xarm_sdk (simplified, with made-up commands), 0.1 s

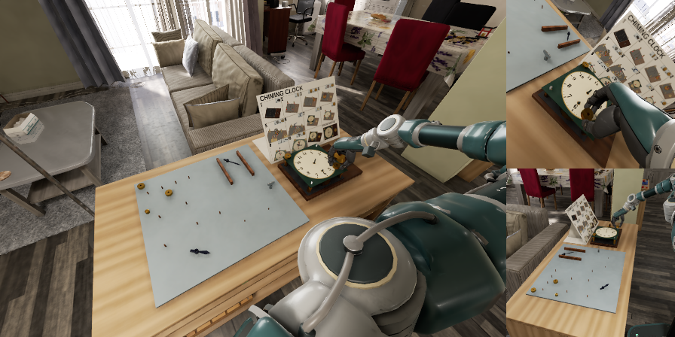R 201 -647 124, -1 1 -100, 100 -10 -1, 18, tips 15 29 124, 24 63 126, 6 61 124, -10 43 56, -22 42 51. Base. Head -49 47. Camera 102 -66 645, 45 -51 -73, -75 -66 0
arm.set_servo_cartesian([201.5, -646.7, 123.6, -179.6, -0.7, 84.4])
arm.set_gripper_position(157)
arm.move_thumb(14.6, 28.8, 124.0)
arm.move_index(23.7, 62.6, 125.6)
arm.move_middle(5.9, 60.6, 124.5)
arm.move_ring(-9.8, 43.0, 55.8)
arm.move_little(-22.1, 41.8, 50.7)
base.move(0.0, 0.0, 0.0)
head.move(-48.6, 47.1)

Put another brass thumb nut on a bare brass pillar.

arm.set_servo_cartesian([189.1, -679.9, 122.9, -179.3, -0.3, 75.4])
arm.set_gripper_position(27)
arm.move_thumb(15.9, 41.6, 121.1)
arm.move_index(22.3, 53.7, 122.8)
arm.move_middle(5.8, 55.8, 122.5)
arm.move_ring(-9.8, 43.2, 55.7)
arm.move_little(-21.8, 41.8, 50.7)
head.move(-48.5, 47.1)
